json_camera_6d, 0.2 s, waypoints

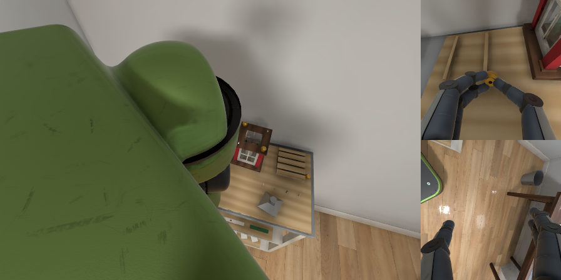R 406 717 579, 43 51 75, 90 -28 -33, 126, tips 0 -75 146, 12 74 147, -12 74 147. L 19 98 1081, 12 -21 97, 92 39 -3, 7, tips 0 12 143, 12 -14 145, -12 -9 145. Base. Head 68 55. Camera 998, 0 -58 -81
{"right": {"position": [0.406, 0.717, 0.579], "rotation": [-0.038, -0.815, 0.578, 0.904, -0.275, -0.328], "gripper": 0.126, "thumb": [0.000, -0.075, 0.146], "index": [0.012, 0.074, 0.147], "middle": [-0.012, 0.074, 0.147]}, "left": {"position": [0.019, 0.098, 1.081], "rotation": [0.371, -0.896, -0.243, 0.921, 0.389, -0.032], "gripper": 0.007, "thumb": [0.000, 0.012, 0.143], "index": [0.012, -0.014, 0.145], "middle": [-0.012, -0.009, 0.145]}, "base": [0.000, 0.000, 0.000], "head": [1.181, 0.952]}

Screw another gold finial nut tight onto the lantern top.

{"right": {"position": [0.406, 0.717, 0.579], "rotation": [-0.038, -0.815, 0.578, 0.904, -0.275, -0.328], "gripper": 0.126, "thumb": [0.000, -0.075, 0.146], "index": [0.012, 0.074, 0.147], "middle": [-0.012, 0.074, 0.147]}, "left": {"position": [0.014, 0.081, 1.099], "rotation": [0.338, -0.785, -0.519, 0.934, 0.347, 0.082], "gripper": 0.000, "thumb": [0.000, 0.005, 0.140], "index": [0.012, -0.008, 0.143], "middle": [-0.012, -0.004, 0.143]}, "base": [0.000, 0.000, 0.000], "head": [1.181, 0.952]}
